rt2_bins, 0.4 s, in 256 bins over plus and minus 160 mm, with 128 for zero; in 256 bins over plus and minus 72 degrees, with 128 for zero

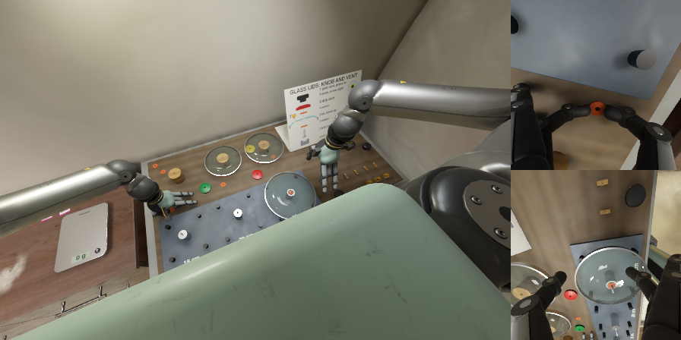R 346 -381 157, 1 9 -100, -100 9 0, 90, tips 0 -54 145, 23 101 130, 0 53 147, -23 103 129. L 462 214 11, 1 -1 -100, -16 99 -2, 16, tips 0 20 129, 23 -96 135, 0 -14 130, -23 -95 136. Base. Camera 114 -27 733, 47 -20 -86, -38 -92 0

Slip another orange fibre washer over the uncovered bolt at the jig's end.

0 128 128 128 128 128 128 73 128 128 128 128 128 128 128 128 128 128 128 128 120 125 149 128 128 128 253 128 128 128 128 130 129 128 128 128 128 128 128 128 128 128
